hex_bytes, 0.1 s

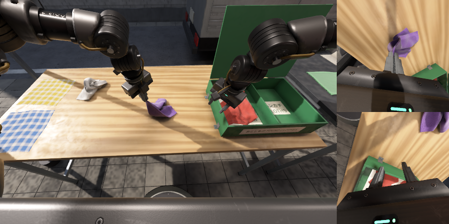R 208 412 354, -9 98 17, -72 -18 67, 48. L -107 408 398, 11 98 14, 66 -18 72, 3. Base. Head 0 52. Camera 1374, 0 79 61, 100 0 0

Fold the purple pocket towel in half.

8008008008008008009077F975E86A8447FE7F9FFF800800800800800
